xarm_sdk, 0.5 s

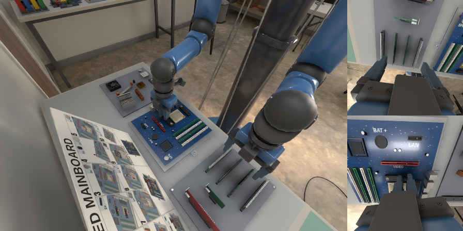R 439 -67 39, 0 0 -100, 21 -98 0, 15. L 399 262 126, 0 0 -100, 0 -100 0, 94. Base. Camera 675 271 556, -40 -47 -78, -78 62 3
right.set_servo_cartesian([438.9, -67.3, 38.7, -179.9, 0.0, 12.2])
right.set_gripper_position(132)
left.set_servo_cartesian([399.1, 261.8, 126.1, -180.0, 0.0, 0.0])
left.set_gripper_position(850)
base.move(0.0, 0.0, 0.0)

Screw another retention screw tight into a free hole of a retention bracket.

right.set_servo_cartesian([439.0, -67.3, 38.0, -179.8, -0.1, 75.4])
left.set_servo_cartesian([399.1, 261.7, 126.1, -180.0, 0.0, 0.0])
base.move(-0.1, 0.0, 0.0)
